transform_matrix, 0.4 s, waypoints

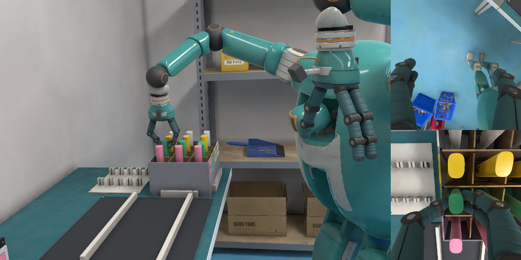R 444 -413 143, -9 -16 -98, -89 46 0, 17, tips 0 -18 145, 12 17 146, -12 17 146. L 359 357 316, 0 0 -100, 0 -100 0, 126, tips 0 75 145, 12 -74 147, -12 -74 147. Base. Camera 785 900 497, -32 -92 -23, -94 34 -5
right matrix: -0.448 -0.890 -0.087 0.444 -0.875 0.457 -0.162 -0.413 0.184 0.003 -0.983 0.143; gripper: 0.017; thumb: 0.000 -0.018 0.145; index: 0.012 0.017 0.146; middle: -0.012 0.017 0.146
left matrix: 1.000 0.000 0.001 0.359 0.000 -1.000 -0.002 0.357 0.001 0.002 -1.000 0.316; gripper: 0.126; thumb: 0.000 0.075 0.145; index: 0.012 -0.074 0.147; middle: -0.012 -0.074 0.147
base: 0.000 0.000 0.000

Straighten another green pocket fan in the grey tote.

right matrix: -0.465 -0.878 -0.111 0.447 -0.853 0.478 -0.208 -0.407 0.236 -0.002 -0.972 0.146; gripper: 0.002; thumb: 0.000 -0.010 0.142; index: 0.012 0.010 0.144; middle: -0.012 0.013 0.145
